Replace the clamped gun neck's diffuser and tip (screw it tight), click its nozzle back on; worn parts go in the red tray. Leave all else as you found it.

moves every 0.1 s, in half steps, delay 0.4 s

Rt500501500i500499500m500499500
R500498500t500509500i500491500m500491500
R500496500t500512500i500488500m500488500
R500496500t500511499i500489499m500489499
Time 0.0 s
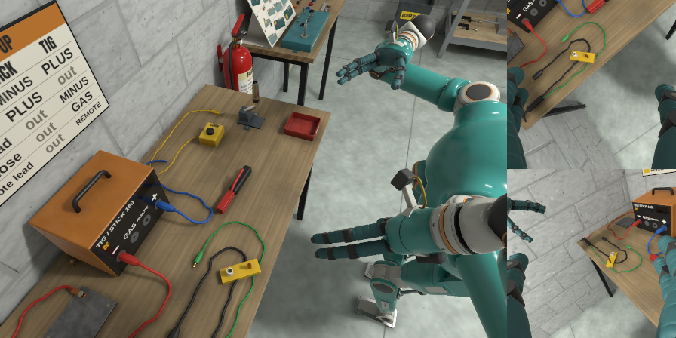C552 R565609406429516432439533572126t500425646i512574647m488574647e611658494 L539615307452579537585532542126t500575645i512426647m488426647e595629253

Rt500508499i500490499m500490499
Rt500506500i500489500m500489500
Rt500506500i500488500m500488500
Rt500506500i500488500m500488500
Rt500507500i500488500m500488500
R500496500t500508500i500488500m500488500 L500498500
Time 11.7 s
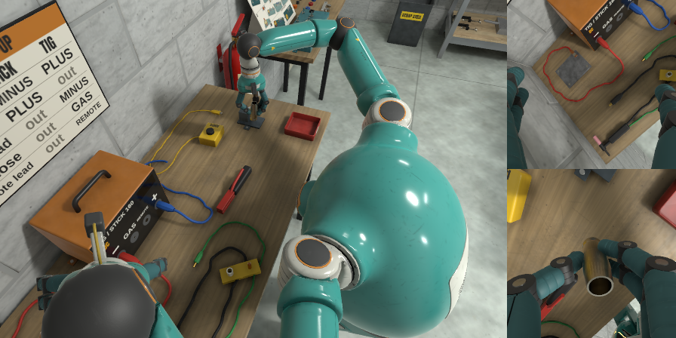C552 R494672452501600500598499518013t500486644i512514646m488517647e564618475 L445605287455579541588532535126t500575645i512426647m488426647e508612226

R500524500
hold
hold
hold
R497510500497500491500
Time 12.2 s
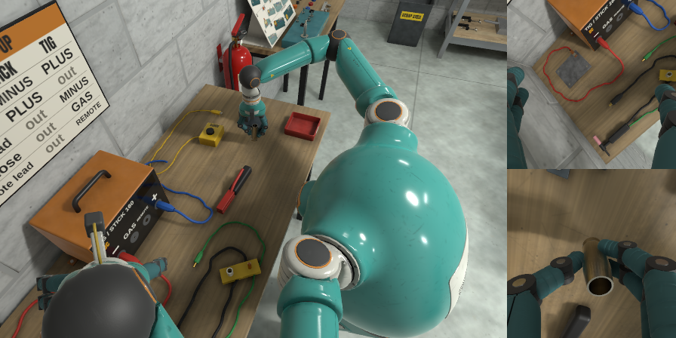C552 R493696452500600500600500497013t500486644i512514646m488517647e563628477 L445605287455579541588532535126t500575645i512426647m488426647e508612226

R496522501494500486500
R496526501497500489500
R497518500499500496500t500525486i500477489m500474488
R500510500t500509496i500492497m500491497
Rt500499500i500501500m500501500
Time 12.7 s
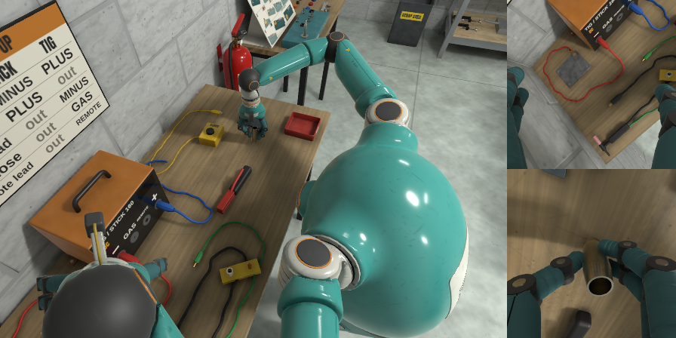C552 R493698452504600499600496497013t500486644i512514646m488517647e561629477 L445605287455579541588532535126t500575645i512426647m488426647e508612226

Rt500498500i500502500m500502500
Rt500498500i500503500m500503500
R500502500t500497500i500504500m500503500
Rt500491501i500510500m500507500
hold
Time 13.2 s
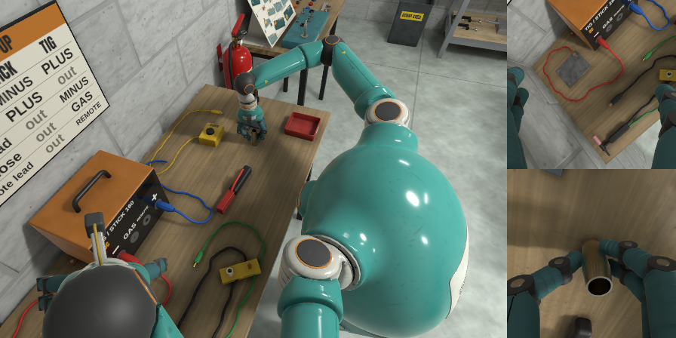C552 R493701453507600498600493497017t500483644i512516646m488519647e558631477 L445605287455579541588532535126t500575645i512426647m488426647e508612226

Ri500506500m500503499
Ri500502500
hold
hold
R500484500
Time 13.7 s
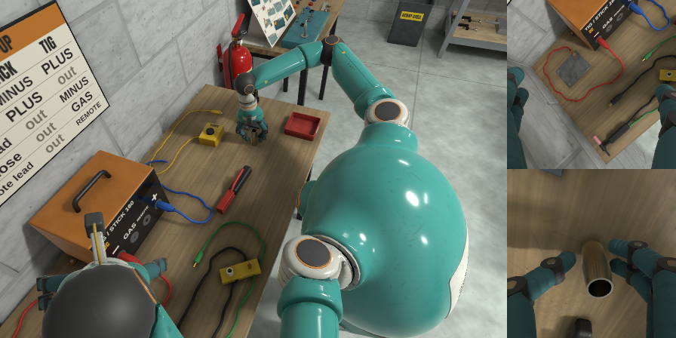C552 R493702453507600498600493497034t500475645i512525646m488526647e558631477 L445605287455579541588532535126t500575645i512426647m488426647e508612226

R500464500
R500436500500506500500
R500416500501518499500t500503500i500496500m500497500
R500402500506546500500i500495500m500496500e507452493
R500402500507574501500t500504500e507446490
R501404501507588501500t500503500i500496500m500496500e507452490
R501404504506592500500t500501500i500500501m500499500e507454490
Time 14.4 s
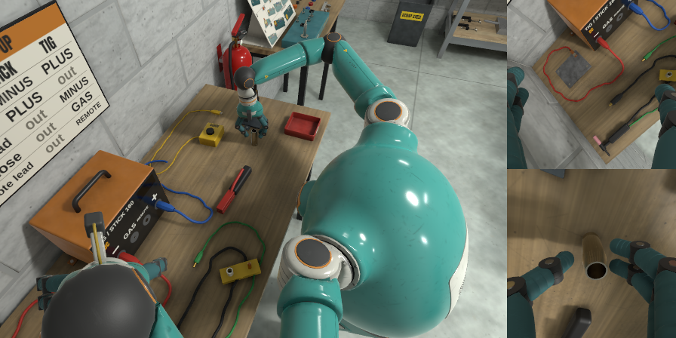C552 R493694453507600497600493495035t500473645i512526646m488526646e559628476 L445605287455579541588532535126t500575645i512426647m488426647e508612226

R501404516504594501500t500508498i500493498m500493499e507456487
R500412531506592503500t500502501i500498500m500498501e513462490
R502438557504590501500t500508498i500492498m500494499e511476494
R504456578506592503500t500517493i500486495m500486495e520480497
R505482591504592501500t500498501i500502501m500501500
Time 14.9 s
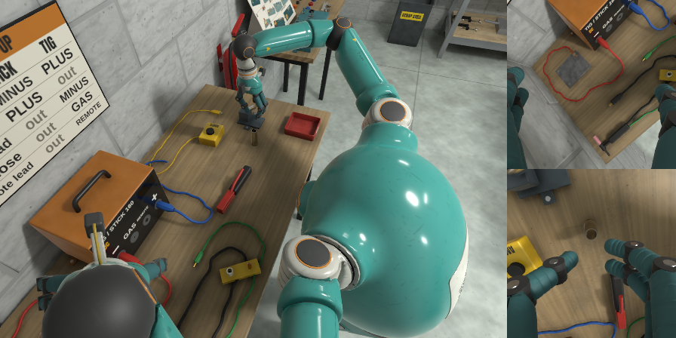C552 R493668453505600498576495435026t500478645i512521647m488521646e561615474 L445605287455579541588532535126t500575645i512426647m488426647e508612226

R504498595503590503500t500492503
R504508583503578503500
R504508566503562503500
R503504537501536501500
hold
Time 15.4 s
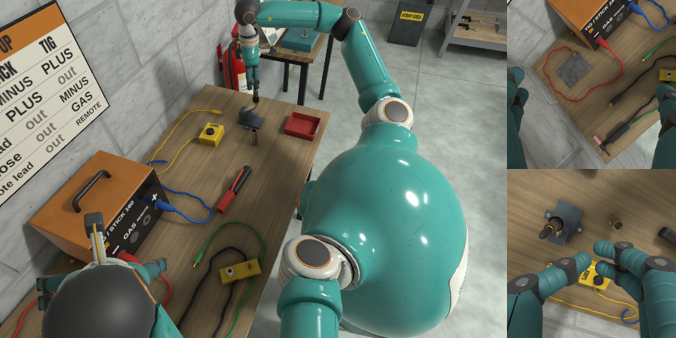C552 R494652466502600499509499400002t500491641i512510643m488511644e566609473 L445605287455579541588532535126t500575645i512426647m488426647e508612226

hold
R499500499
R499500501501500501500i500499500
R500506500501512501500t500505498i500495498m500497499
R501510499500524500500t500502500i500498500m500499500
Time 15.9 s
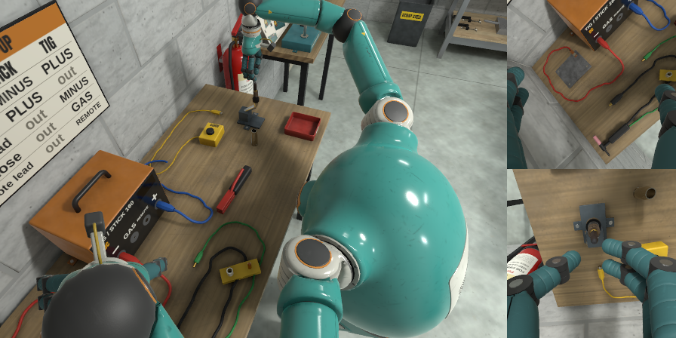C552 R495654483500600499455499411021t500480645i512519647m488518646e567610474 L445605287455579541588532535126t500575645i512426647m488426647e508612226

R503514500500530500500t500506498i500495498m500495499
R501516501500534500500t500512496i500490497m500491497
R501518501500534500500t500498501i500502501m500501501
R503518500500532500500
R503522500500528500500i500506502m500505502
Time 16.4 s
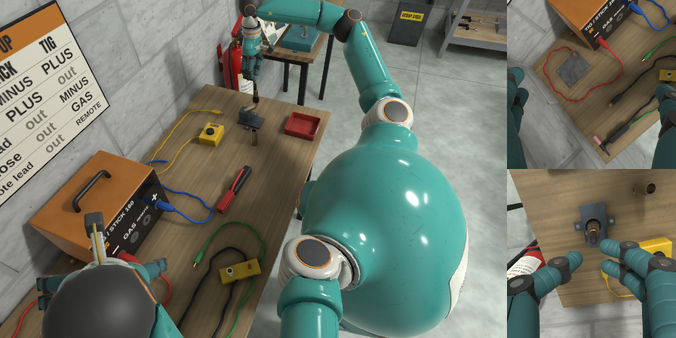C552 R495655483500600500448500415016t500483644i512516646m488517646e568610474 L445605287455579541588532535126t500575645i512426647m488426647e508612226

R501526501500520500500
R500528500500510500500
R500526500500504500500
R501518499
hold
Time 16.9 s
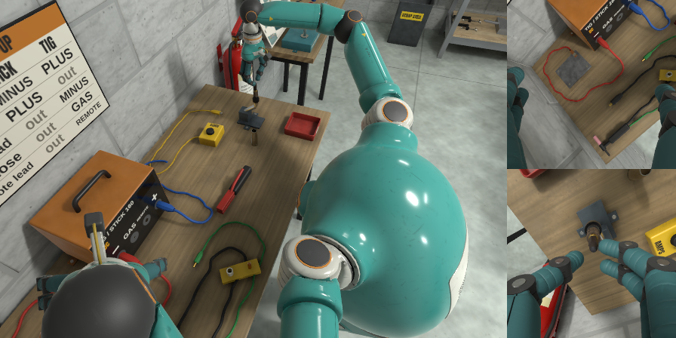C552 R496660483500600500425500434016t500483645i512516647m488516646e569612475 L445605287455579541588532535126t500575645i512426647m488426647e508612226

R500500500
hold
Rt500504500i500496500m500496500
Ri500495500m500495500
Rt500505500i500495500
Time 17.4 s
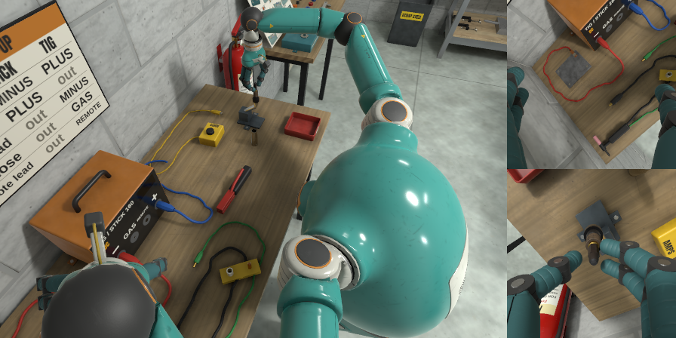C552 R496665483500600500422500438018t500482645i512517647m488517646e569613475 L445605287455579541588532535126t500575645i512426647m488426647e508612226

Rt500505500i500495500m500495500
Rt500505500i500499500m500495500
Rt500505500i500500499m500495500
Rt500505500m500495500
Rt500502500m500495500
Rt500513493i500487495m500490495
